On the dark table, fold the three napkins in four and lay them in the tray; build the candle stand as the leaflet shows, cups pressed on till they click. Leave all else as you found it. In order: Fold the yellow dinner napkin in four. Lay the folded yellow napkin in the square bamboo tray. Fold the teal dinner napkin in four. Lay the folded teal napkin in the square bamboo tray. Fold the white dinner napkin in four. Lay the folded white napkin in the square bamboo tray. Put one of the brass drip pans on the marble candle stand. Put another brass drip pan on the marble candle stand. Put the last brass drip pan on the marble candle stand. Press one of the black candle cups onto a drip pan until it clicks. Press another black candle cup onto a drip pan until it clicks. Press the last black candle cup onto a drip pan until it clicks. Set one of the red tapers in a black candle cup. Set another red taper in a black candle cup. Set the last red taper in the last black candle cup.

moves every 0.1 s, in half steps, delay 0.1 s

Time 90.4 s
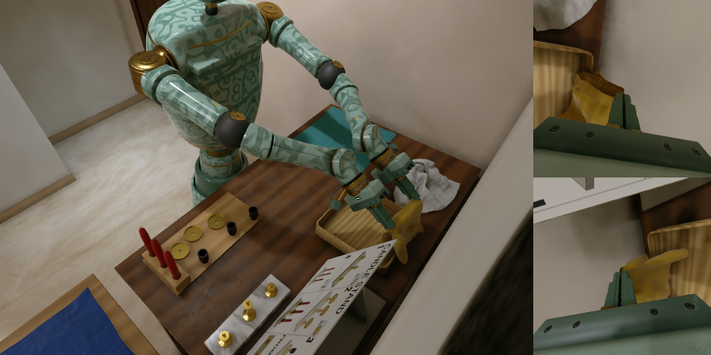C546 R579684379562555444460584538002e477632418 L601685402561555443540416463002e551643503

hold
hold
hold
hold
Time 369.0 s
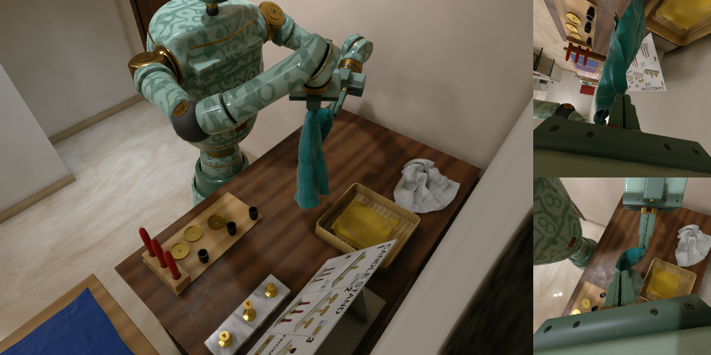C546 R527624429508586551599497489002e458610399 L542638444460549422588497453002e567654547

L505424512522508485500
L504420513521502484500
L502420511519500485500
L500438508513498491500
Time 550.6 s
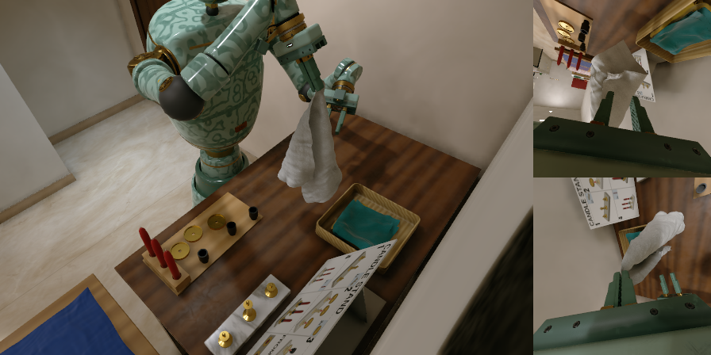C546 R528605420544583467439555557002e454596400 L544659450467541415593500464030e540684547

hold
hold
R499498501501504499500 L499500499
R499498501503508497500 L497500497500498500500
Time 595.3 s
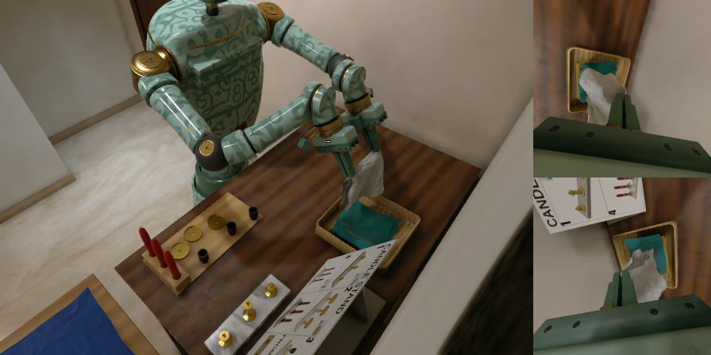C546 R553660404543582461441558556003e464641407 L574660427542582462561443444002e561643514

R527504473491500490500 L528504474489500488500
R530506467486500488500 L533506470488500487500
R531508466485500487500 L534506469487500485500
R531510466488500487500 L534508469487498485500
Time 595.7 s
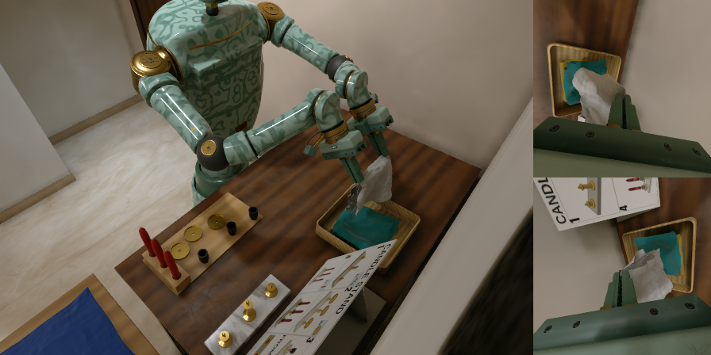C546 R558660398548576456445565552003e465641408 L579661422548577457556436448002e560643514

R530512467488500487500 L534510469488498487500
R528514466486500488500 L534512469488500487500
R530516467488500490500 L533514470486500488500
R530516467491500490500 L534516472488500490500
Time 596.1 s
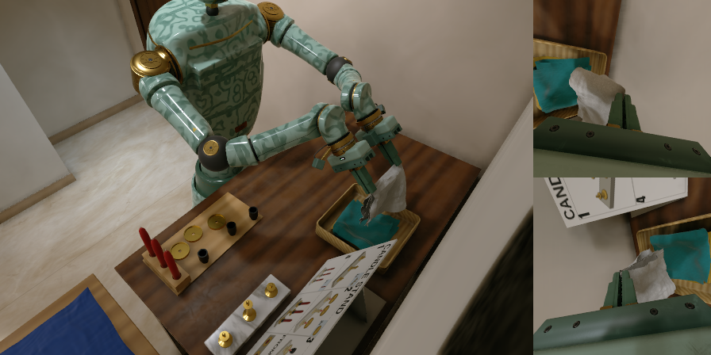C546 R566663391555567450452575546003e465643409 L587664415555568450549426454002e559644512

R530518467491500490500 L534516472489498488500
R530518467489500491500 L534516472491498490500
R527518467489500491500 L532518473491500490500
R528520469492502491500 L532518473491500490500
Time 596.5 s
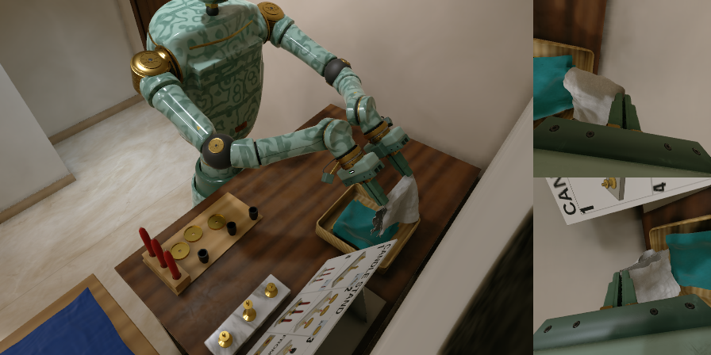C546 R573667385560559445457581540003e468643411 L594668408559560446544420460002e557644510

R528524469492502491500 L532520473492498491500
R527528470492500494500 L531526475493498493500
R521532475493500495500 L525530480493498493500
R509536486494502497500 L513534491
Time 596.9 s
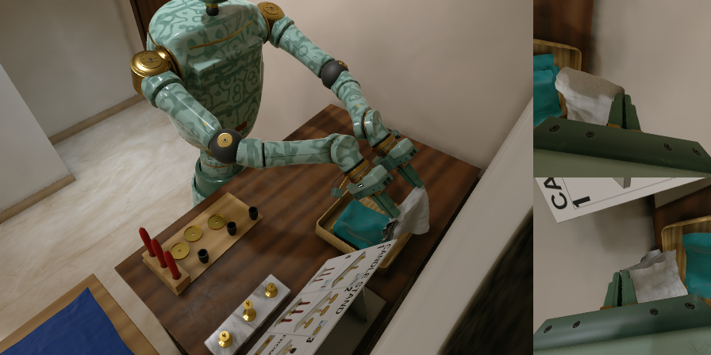C546 R580672379563552442462586536003e473642416 L600673402563553443539415464002e554644505

R496540498 L501538504
R481534512 L485532516
R468526521501500501500 L475524526501500501500
R462520527504500504500 L469518531504500504500
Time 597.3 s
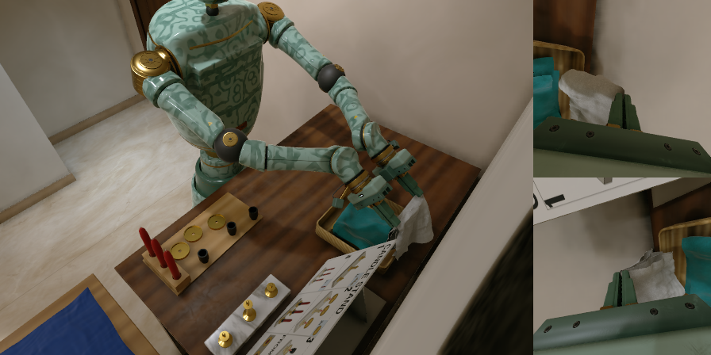C546 R580680378564549441464587534003e473646418 L601680402564551442537414466002e552647505

R463516528507500507500 L467516532504498507500
R465518527507502510500 L469518531507498507500
R466526525508502512500 L470524530509500510500
R468530524509500513500 L472528528511498512500e506508516
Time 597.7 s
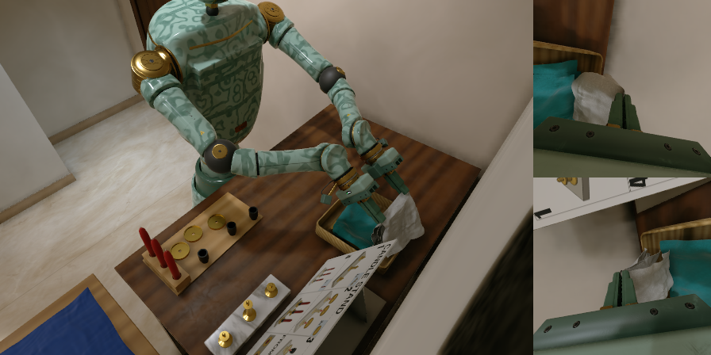C546 R573684385562555444460584538003e466651414 L594684408561555444541417462002e554652511

R468530524512500513500e485508492 L473530527511498512500
R469532523512500513500 L473530527511498512500
R471534524511500515500 L473532527512498513500
R471536524511500515500 L475534526512500513500
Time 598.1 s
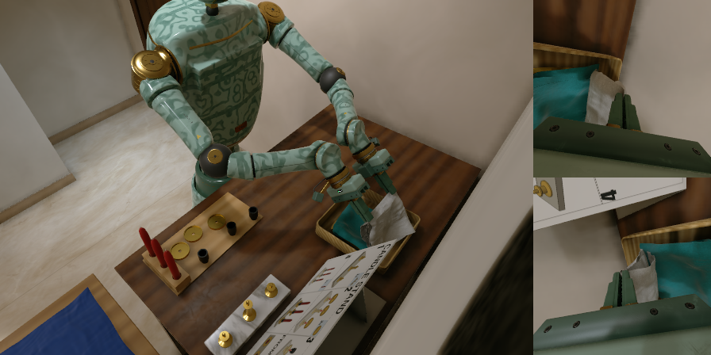C546 R567690390557564449454577544003e463654413 L588691414556565448547424456002e555655515

R471534521512502513500 L473534524511500515500
R469534523512500513500 L473532524509498513500
R471534524511500515500 L473532527511498512500
R472534523509500513500 L475534526511498512500
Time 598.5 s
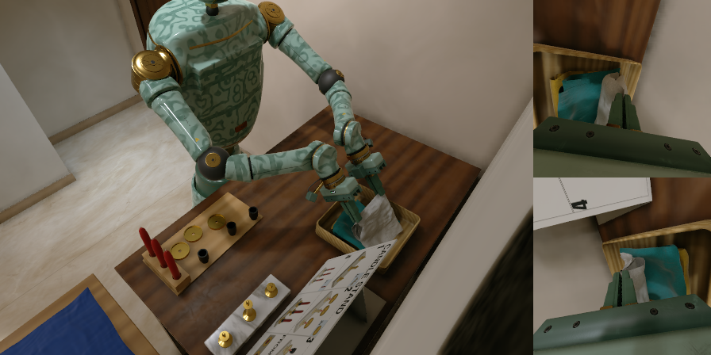C546 R562698395551573454447568550003e461657414 L582698419549574454554433450002e554658517

R473534524511500512500 L475534526512498513500
R472536523512500513500 L473536524512500513500
R472536523511500515500 L474534521511500512500
R474536521511500515500 L475534523511498512500
